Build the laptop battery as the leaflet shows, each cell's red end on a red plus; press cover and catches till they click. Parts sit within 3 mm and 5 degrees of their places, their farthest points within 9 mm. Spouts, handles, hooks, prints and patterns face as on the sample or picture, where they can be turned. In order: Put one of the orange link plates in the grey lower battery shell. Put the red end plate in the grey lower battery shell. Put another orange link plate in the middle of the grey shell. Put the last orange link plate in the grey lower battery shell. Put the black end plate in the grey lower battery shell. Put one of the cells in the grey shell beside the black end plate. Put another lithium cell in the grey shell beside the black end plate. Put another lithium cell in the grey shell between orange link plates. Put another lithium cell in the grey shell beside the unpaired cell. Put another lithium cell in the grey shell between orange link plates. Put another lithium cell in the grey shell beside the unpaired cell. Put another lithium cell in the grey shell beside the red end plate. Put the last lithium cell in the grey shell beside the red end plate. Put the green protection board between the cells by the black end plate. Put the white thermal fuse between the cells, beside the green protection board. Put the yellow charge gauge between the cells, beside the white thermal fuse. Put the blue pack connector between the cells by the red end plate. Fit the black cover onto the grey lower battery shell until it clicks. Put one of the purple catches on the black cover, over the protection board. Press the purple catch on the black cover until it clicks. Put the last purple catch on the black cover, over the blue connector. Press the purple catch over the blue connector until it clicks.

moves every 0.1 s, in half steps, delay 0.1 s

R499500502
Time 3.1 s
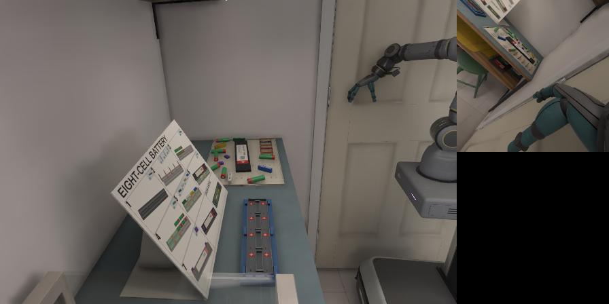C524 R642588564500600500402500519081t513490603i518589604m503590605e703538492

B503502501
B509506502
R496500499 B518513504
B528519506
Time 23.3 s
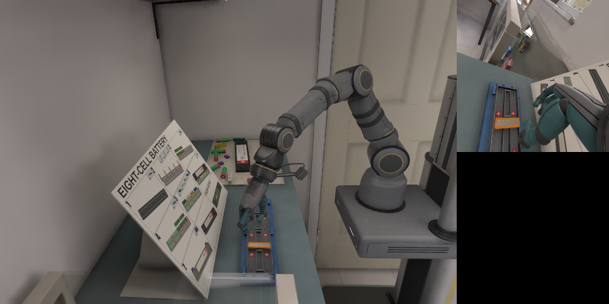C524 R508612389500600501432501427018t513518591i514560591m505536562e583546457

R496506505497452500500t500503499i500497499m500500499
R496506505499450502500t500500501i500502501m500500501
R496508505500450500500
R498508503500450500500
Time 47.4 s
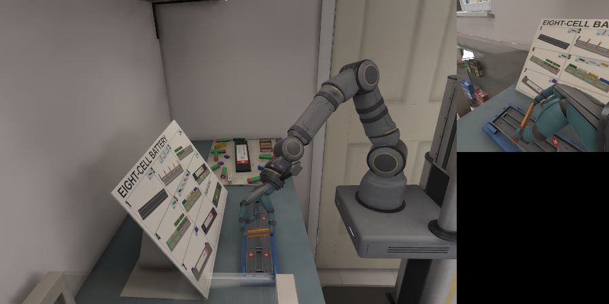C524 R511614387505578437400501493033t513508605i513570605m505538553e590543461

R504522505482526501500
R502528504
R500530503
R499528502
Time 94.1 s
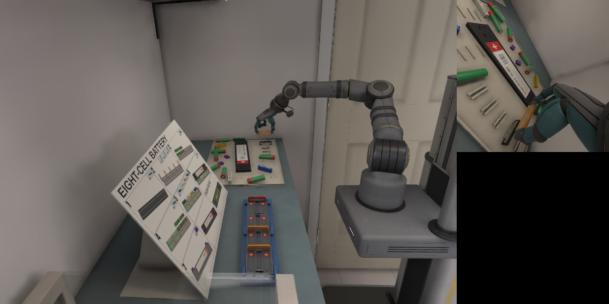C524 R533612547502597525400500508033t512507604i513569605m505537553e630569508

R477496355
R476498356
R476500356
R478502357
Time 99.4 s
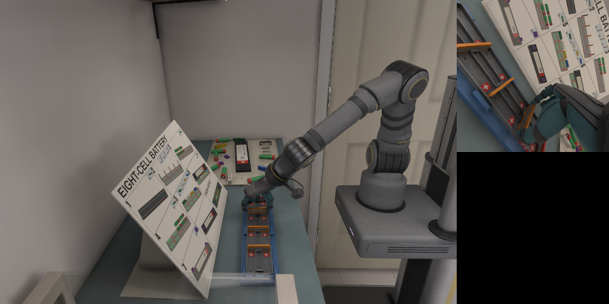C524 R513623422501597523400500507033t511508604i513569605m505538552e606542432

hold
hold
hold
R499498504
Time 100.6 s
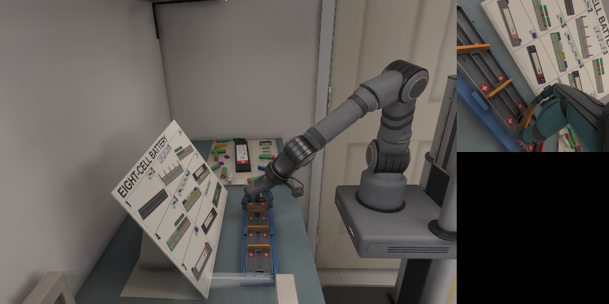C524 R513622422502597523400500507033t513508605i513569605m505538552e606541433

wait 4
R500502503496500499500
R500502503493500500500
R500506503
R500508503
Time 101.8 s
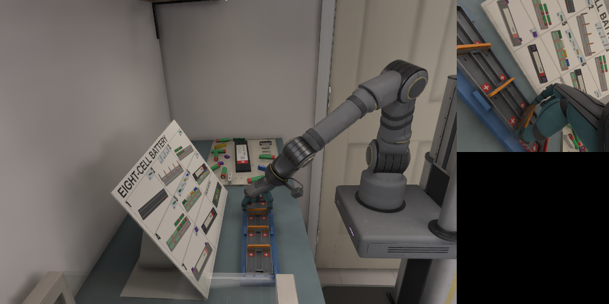C524 R513624422502598520400500507033t513508605i512569605m505538552e605541433

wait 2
R499502502t500506500i501493500
Rt501500500i500499500
Rt500499500i500501500
Rt500499500i500502500
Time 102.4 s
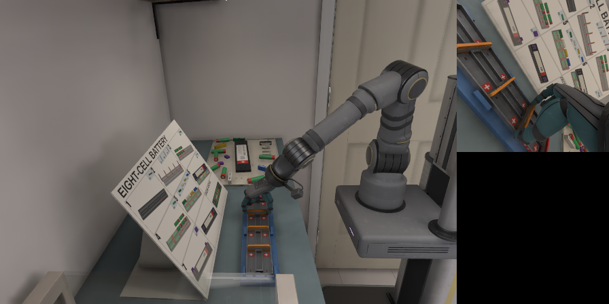C524 R513625422502598520400500507035t513506605i513570605m505538552e605541433

Rt500498500i500502500
Rt500497500i500503500
Rt500494500i500506500m500499504
Ri500505500m500498506
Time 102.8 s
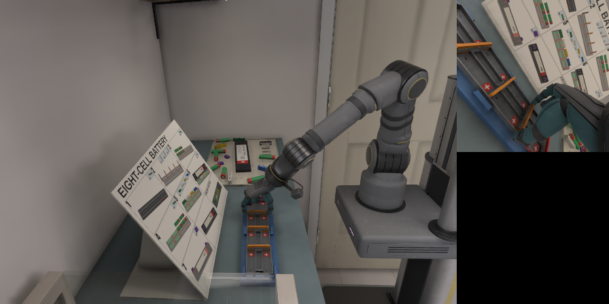C524 R513625422502598520400500507039t513504605i512573605m505538552e605542433

Rt500498500m500499507
Rm500500506
Rm500500504
Rm500500503
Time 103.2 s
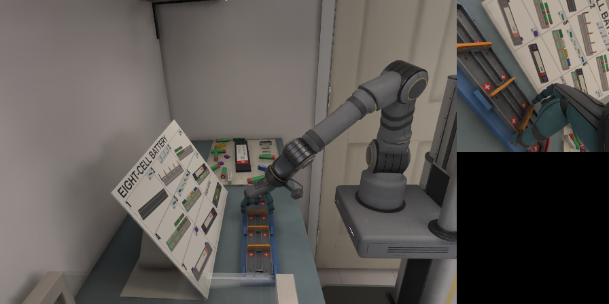C524 R513625422502598520400500507043t513501605i512577605m505537560e605542433

R502490501
R502474501
R502454514
R505440534
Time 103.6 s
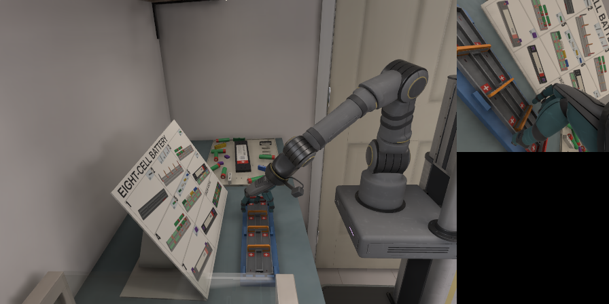C524 R513623422502598520400500507043t513501605i512577605m505536562e606541433

R509440564497500500500
R515452596
R520472623496500499500e518492654
R522488637496500499500e526506651
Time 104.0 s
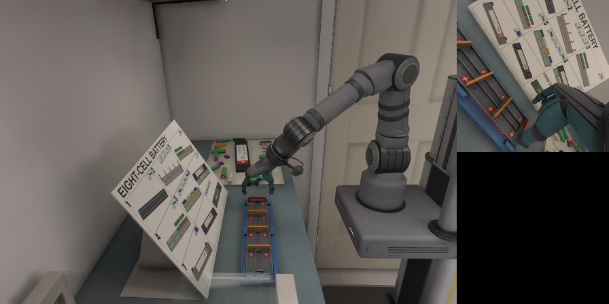C524 R515613432501598519400500507043t513501605i512577605m505536562e608538448

R522494643494500501500e539518635
R522496643494500501500e548526619
R522498643493500500500e551532604
R522500643493500500500
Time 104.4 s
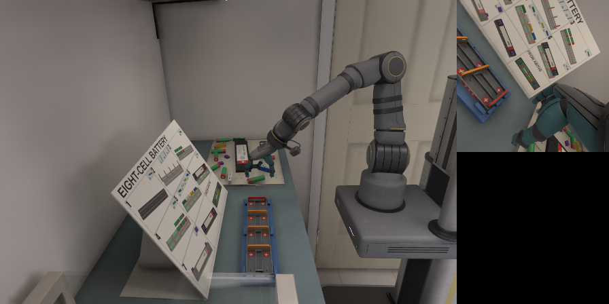C524 R519612455501599515400500507043t513501605i512577605m505536562e614540472

R522500643494500501500
R524500644494500501500
R524500644494502501500
R522502643494502501500
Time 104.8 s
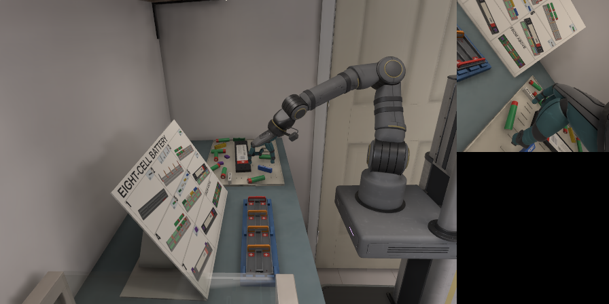C524 R522612479501599511400500507043t513501605i512577605m505536562e622546487

R522502643494500501500
R522502643494500498500
R522500643494500498500
R522500643494500501500
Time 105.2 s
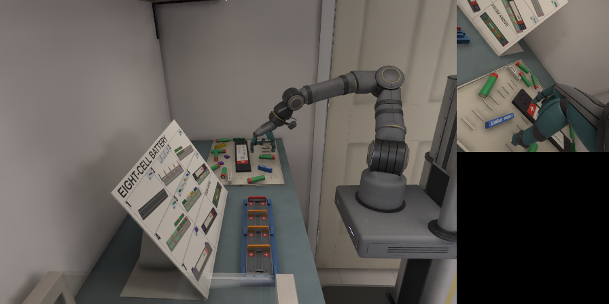C524 R526612502501600507400500507043t513501605i512577605m505536562e629555497

R522500643494500501500
R522502643494500501500e505560546
R522502640494500501500e495560544
R522502640494502501500e487558540
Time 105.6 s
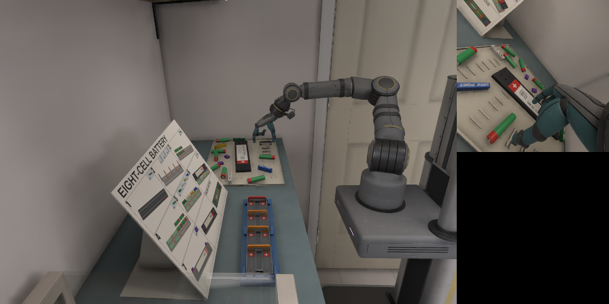C524 R530612526500600503400500507043t513501605i512577605m505536562e632565505

R521504634496502499500
R520506626496500499500
R518512609
R514520591
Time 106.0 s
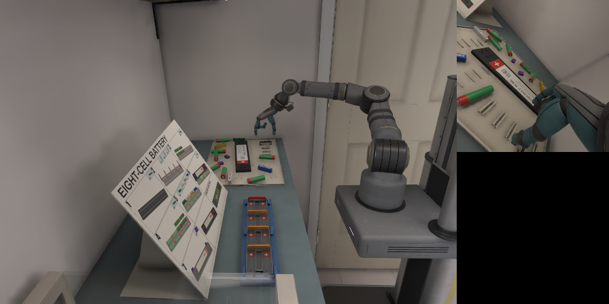C524 R533613548500600500400500507043t513501605i512577605m505536562e629574512

R510526566
R505534539
R501532518
R498526506
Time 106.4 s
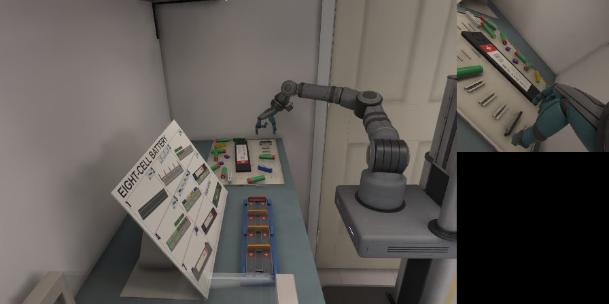C524 R535617558500600500400500507043t513501605i512577605m505536562e625579514

R497520500
R498514499
hold
R500504500
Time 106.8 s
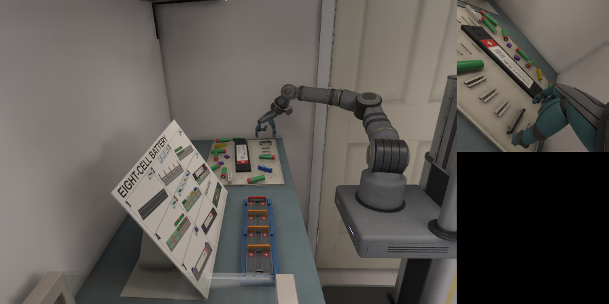C524 R535621559500600500400500507043t513501605i512577605m505536562e625581515

hold
hold
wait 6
R498500496
hold
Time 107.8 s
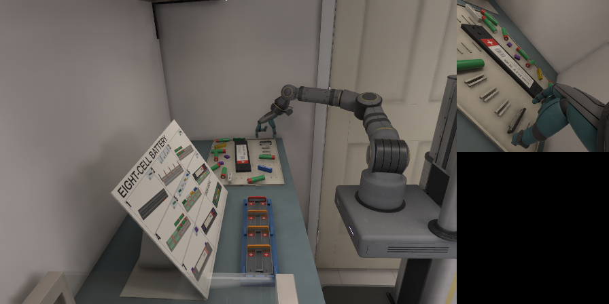C524 R535621559500600500400500507043t513501605i512577605m505536562e625581515

hold
hold
hold
R498506499e503510502
R498514499500502500500
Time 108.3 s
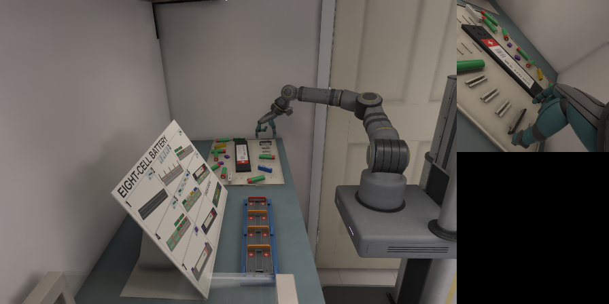C524 R535621558500600500400500507043t513501605i512577605m505536562e625581515

R498522499
R498526499
R500528497
R498526499
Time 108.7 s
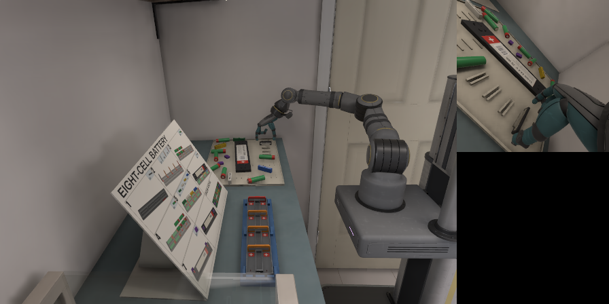C524 R535625558500600500400500508043t513501605i512577605m505536562e626583515

R500520500
R498514499
hold
R498504499
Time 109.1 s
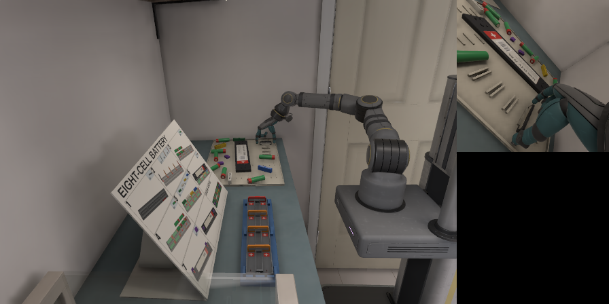C524 R535628558500600500400500508043t513501605i512577605m505536562e627584516

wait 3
Rt500501500i500498500
Rt500503500i500496500
hold
Ri500496500
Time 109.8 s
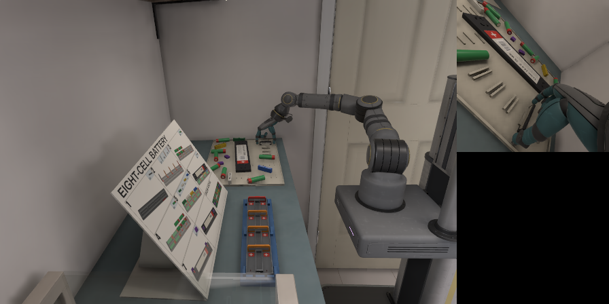C524 R535628558500600500400500508042t513502605i512575605m505536562e627584516

Rt500503500i500496500
Ri500496500
Ri500496500
Rt500502500i500495500
R498492499t500501500i500498500
R498482499t501506500i501494500m500500498
